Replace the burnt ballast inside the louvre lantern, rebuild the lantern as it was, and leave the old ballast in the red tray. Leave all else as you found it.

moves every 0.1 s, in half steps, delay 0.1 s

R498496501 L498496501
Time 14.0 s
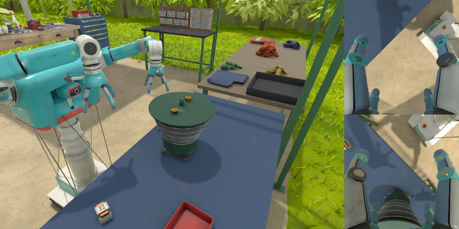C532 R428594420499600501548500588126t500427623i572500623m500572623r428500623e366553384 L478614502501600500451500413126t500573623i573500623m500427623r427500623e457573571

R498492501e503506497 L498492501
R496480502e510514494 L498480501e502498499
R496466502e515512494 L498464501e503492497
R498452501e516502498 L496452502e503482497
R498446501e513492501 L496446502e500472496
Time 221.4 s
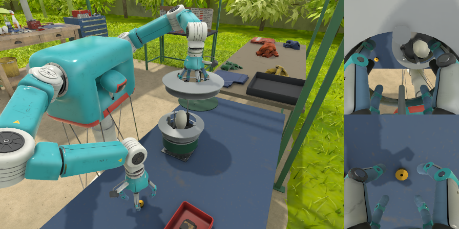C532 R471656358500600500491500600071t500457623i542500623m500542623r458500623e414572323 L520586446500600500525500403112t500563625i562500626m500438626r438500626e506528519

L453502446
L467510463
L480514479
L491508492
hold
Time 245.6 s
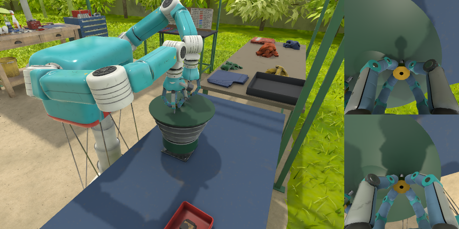C532 R502599422501600501400501508020t500483622i517500621m500517622r483500622e462551361 L519598448500600501508499600021t500517622i517500622m500483622r483500622e500519513

R500520500500500500500e499502498 L498520501
R498514501t500513494i479499489m500479488r522499487e503510501 L498514501
Ri479499489r522499487e503510501 Li479501488m500519490r521501488
Ri479499488r522499487
Rt500513493i479499488r522499487 L498500501
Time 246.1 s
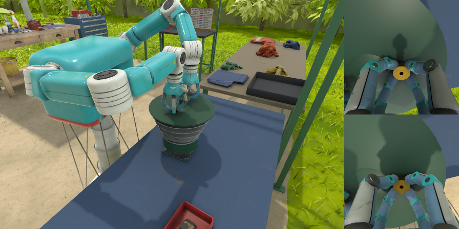C532 R502603422501600501400501506020t500483622i517500622m500517621r483500622e462553361 L519603449500600501506499600021t500517622i517500622m500483622r483500622e501520512

Ri478499488r522499487
Ri478499488r522499487
R496500501500502500500i478498488r522498487 L498500501500502500500
R496500501500506500500i479498488r522498487 L498500501500504500500
R496500501500508500500i479498488r522498487 L498500501500508500500
R496500501501510502500i479498488r522498487 L498500501500510500500
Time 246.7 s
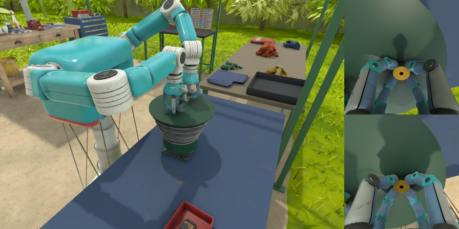C532 R502603422502600501400501509020t500483622i517500622m500517621r483500622e462553360 L519603449500600501508499600021t500517622i517500621m500483622r483500622e501520513

R496500501501512502500i479498488r522498487 L498500501500512500500
R496502501500516500500i479498488r522498487 L498500501500516500500
R496502501500538500500i479498488r522498487 L498500501500540500500
R496500501500574500500i479498488r522498487e498490501 L498500501500574500500
R496500501503598501500i479498488r522498487 L498500501500598500500
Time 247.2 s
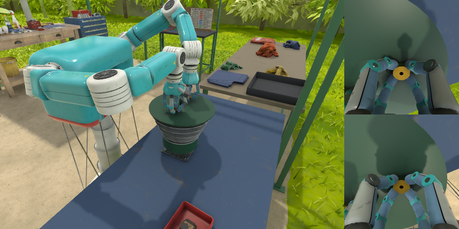C532 R502603422502600501405501532020t500483622i517500622m500517621r483500622e462553360 L519603449500600501532499595021t500517622i517500621m500483622r483500622e502522513

R496500501503606501500i479498488r522498487 L498500501500606500500e514520510
R496500501502606499500i479498488m501480489r522498487 L498500501500606500500i479501488r522501488
R496500501500608500500i479498488r522498487 L498500501500608500500
R498500501503606501500i479498488r522498487e499486503 L498500501500608500500
R498500501502606499500i479498488m501479488r522498487 L498500501500608500500
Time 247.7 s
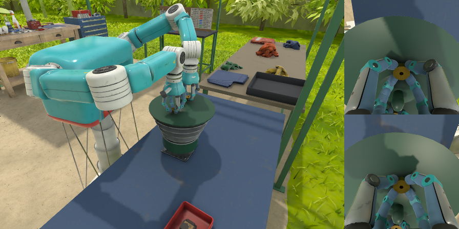C532 R502603422501600500475501597020t500483622i517500621m500517621r483500622e461550361 L519603448501600500597499525021t500517622i517500621m500483622r484500622e506527516

R496500501502606499500i479498488m501479488r522498487 L498500501500606500500
R496500501502608499500i479498488m501479488r522498487 L498500501500608500500
R498500501503606501500i479498489m501479489r523498487 L498500501500608500500
R498500501503604501500i479498489m501479489r523498487e499488504 L499500503500608500500t500487493i478501487r522501487
R496500501502606499500i479498488m501479488r522498487 L499500503500608500500
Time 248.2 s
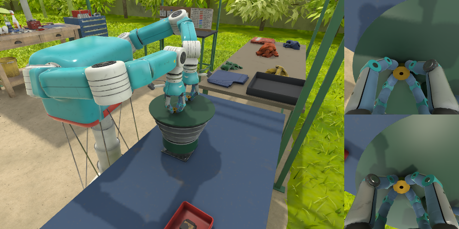C532 R502603422501600499568500573020t500483622i517500622m500517622r483500622e461548362 L518603448501600499574499433021t500517622i517500621m500483622r483500622e509533519

R496500501500608500500i479497488m501479488r523498487 L499500503500608500500e508518504
R498500501502606499500t500512494i479497488m501479488r523498487 L498500501501608502500i479501488m500518491r522501487
R498500501502606499500i479497488m501479488r523498487e497484503 L498500501500608500500
R496500501503606501500i479497488m501479488r523497487 L499500503500608500500
R496500501503606501500i479497488m501479488r523497487 L499500503500608500500
